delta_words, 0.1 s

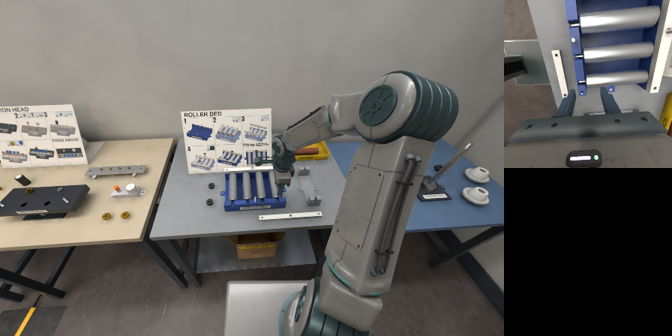R 107 614 495, 0 100 1, -7 -1 100, 46. Base. Camera 726, 0 71 70, 100 0 0

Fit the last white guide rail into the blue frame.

R right 32 down 5 near 44 tipaway 0 B500500500
